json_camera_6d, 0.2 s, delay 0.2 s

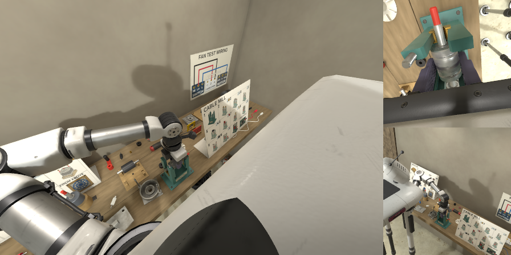R -70 151 559, -1 71 70, 66 53 -53, 39. Base. Camera 608, 0 -72 -69
{"arm": {"position": [-0.070, 0.151, 0.559], "rotation": [0.750, -0.459, 0.475, 0.661, 0.528, -0.534], "gripper": 0.039}, "base": [0.000, 0.000, 0.000]}

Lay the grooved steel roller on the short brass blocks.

{"arm": {"position": [-0.072, 0.152, 0.560], "rotation": [0.745, -0.460, 0.484, 0.667, 0.519, -0.534], "gripper": 0.031}, "base": [0.000, 0.000, 0.000]}
